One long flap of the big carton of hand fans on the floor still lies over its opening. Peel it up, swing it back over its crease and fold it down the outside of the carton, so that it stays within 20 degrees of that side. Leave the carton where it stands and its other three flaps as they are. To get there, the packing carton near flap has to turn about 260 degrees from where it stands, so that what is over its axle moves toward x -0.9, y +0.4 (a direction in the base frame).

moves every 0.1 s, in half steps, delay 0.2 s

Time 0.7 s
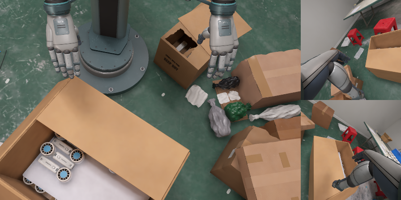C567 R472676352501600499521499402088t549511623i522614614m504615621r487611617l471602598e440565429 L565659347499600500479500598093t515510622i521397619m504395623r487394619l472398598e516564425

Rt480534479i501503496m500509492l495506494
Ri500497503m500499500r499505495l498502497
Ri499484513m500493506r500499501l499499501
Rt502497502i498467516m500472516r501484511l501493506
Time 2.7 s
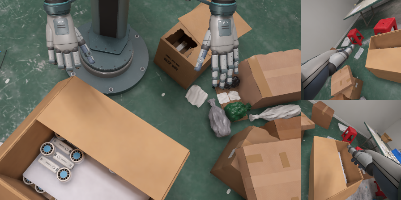C567 R472676352501600499521499402000t565596580i523589610m505593616r486587611l467577596e440565429 L565659347499600500479500598027t563400575i526360593m504355602r483360595l461381582e516564425

R500514500e500514500 L500514500m500498498e500514500
R500528500e503530503 L500530500m500500499e499532501
R500544500e500542500 L500542500e500542500
R500552500e489548489 L500550500i500500501e506542497
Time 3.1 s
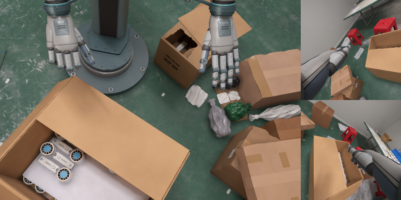C567 R472677352501600499521499402000t565596580i523589610m505593616r486587611l467577596e440566428 L565661347499600500479500598027t556397574i527360592m504350597r483359593l460379581e516564425

R500552500e487546490 L500550500e504542496
R500544500e494544497 L500546500e501542499
R500542500e499542499 L500542500e500540500
R501542501e499542499 L500540500e500540500
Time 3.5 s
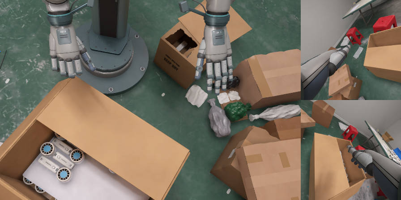C567 R472688352500600500521499402000t565596580i523589610m505593616r486587611l467577596e438576427 L565671347499600500479500598026t556396574i527360592m504351597r483359593l460379581e517574424

R500540500e501540501 L500540500i500500499e500540500
R500538500e503540503 L500540500e499542501
R500538500e503540503 L500540500e499542501
R500540500e501540501 L500538500e499542501
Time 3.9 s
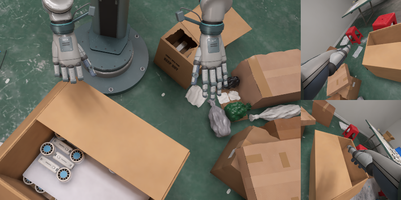C567 R472697352500600499521499402000t565596580i523589610m505593616r486587611l467577596e438585427 L565680347499600500479500598026t556396574i527360593m504351597r483359593l460379581e517582424

R500542500e500542500 L500540500e500542500
R500536500e506538506 L500536500e497542503
R500522500e513528513 L500522500i500500501e493536504
Re510512510 L500508500
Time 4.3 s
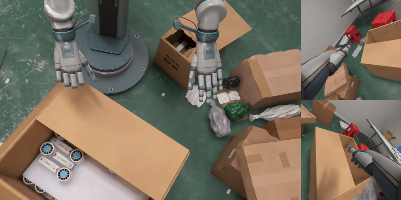C567 R472705352500600499521499402000t565596580i523589610m505593616r486587611l467577596e438594427 L565689347499600500479500598026t556396574i527360592m504351597r483359593l460379581e517592425

hold
hold
Li500500499
R500502500
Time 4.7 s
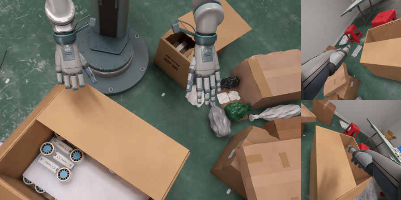C567 R472708352501600499521499402000t565596580i523589610m505593616r486587611l467577596e440598429 L565692347499600500479500598026t556396574i527360593m504351597r483359593l460379581e516596425

R499504496501502499500
R490514481507508496500
R483526463511514492500
R477536450517518486500 Li500500501
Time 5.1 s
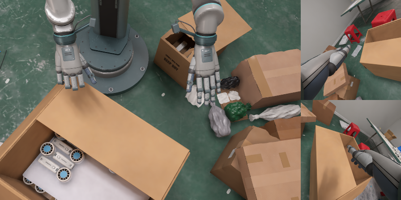C567 R472708352501600500520500402000t565596580i523589610m505593616r486587611l467577596e440598428 L565692347499600500479500598026t556396574i527360592m504351597r483359593l460379581e516596425

R471540444520522486500
R467542443520522486500
R470542443520522486500
R470542443520524486500 Li500500499
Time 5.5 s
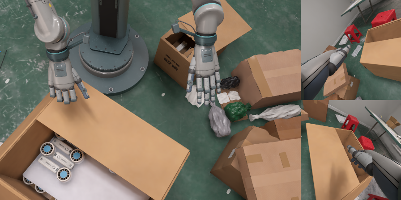C567 R467716341511598513505512401000t564596580i523589610m505593616r486587611l467577596e420612412 L565692347499600500479500598026t556396574i527360592m504351597r483359593l460379581e516596425

R470542443520522486500 Li500499499
R470542443520522486500 Li500500499
R471542444520522486500
R471542444520522486500
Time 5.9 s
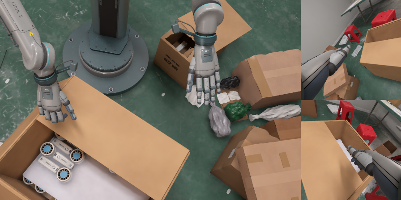C567 R461726329525593526491529405000t564596580i523589610m505593616r486587611l467577596e412631403 L565692347499600500479500598026t556396574i527359592m504351597r483359593l460379581e516596425

R470542443519524487500
R471540444517522486500 Li500500501
R472538449516522487500
R476534456514518489500
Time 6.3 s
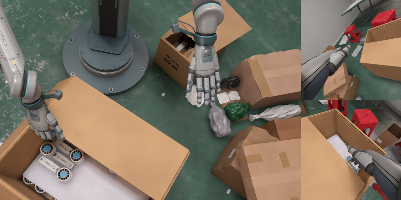C567 R455733319538586533480543412000t564596580i523589610m505593616r486587611l467577596e412645398 L565692347499600500479500598026t556396574i527360592m504351597r483359593l460379581e516596425

R483524466510514493500
R490512481504508496500 Li500500499
Li500499499
R497498497 Li500500499
